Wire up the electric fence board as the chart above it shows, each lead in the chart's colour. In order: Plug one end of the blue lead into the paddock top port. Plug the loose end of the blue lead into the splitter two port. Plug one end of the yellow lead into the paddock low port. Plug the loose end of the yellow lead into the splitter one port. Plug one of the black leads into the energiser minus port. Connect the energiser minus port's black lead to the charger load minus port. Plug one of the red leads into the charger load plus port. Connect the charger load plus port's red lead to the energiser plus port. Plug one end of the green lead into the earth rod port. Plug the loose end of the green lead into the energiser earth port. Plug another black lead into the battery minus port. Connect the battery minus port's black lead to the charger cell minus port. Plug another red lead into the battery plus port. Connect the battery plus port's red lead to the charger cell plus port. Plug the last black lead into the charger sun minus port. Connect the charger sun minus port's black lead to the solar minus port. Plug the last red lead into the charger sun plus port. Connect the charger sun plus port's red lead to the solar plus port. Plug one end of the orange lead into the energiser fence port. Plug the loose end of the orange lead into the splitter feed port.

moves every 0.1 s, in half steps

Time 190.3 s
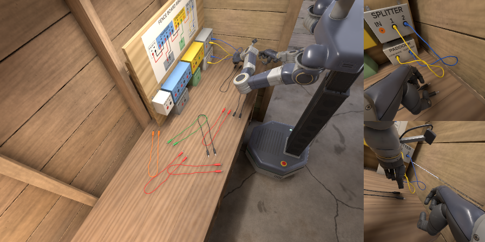C554 R613738544456585531463452580011t517529606i518565608m506543574r490540566l479539560e723705518 L577743553526590535580500440010t517471606i518434608m506456574r490460566l479461560e560694444

L500534496
L501514498
L499504497500500500500
hold
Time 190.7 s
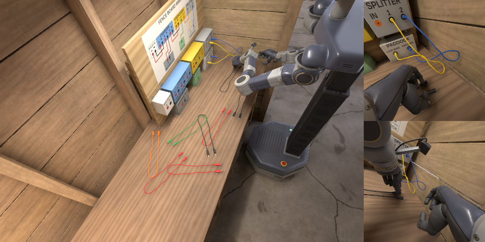C554 R613738544457585531463452580011t517529606i518565608m506543574r490540566l479539560e723705518 L577748553526590535580500440010t517471606i518434608m506456574r490460566l479461560e561696444

hold
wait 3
R500498496 L500498496
hold
hold
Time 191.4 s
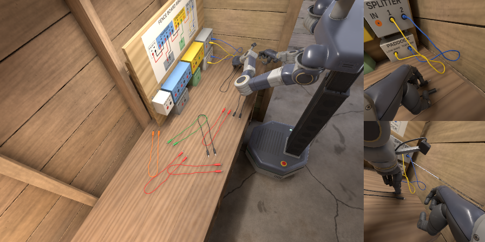C554 R612738544457585531463452580011t517529606i518565608m506543574r490540566l479539560e723705518 L577747553526590535580500440010t517471606i518434608m506456574r490460566l479461560e561696443

hold
L506514502
L510530508
L513532510500498500500
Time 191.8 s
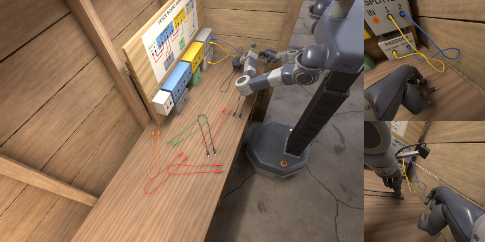C554 R612738544457585531463452580011t517529606i518565608m506543574r490540566l479539560e723705518 L578751554526590535580500440010t517471606i518434608m506456574r490460566l479461560e562698444

L510526506
L506522502
R501500496 L503520499
L504516495e504504501
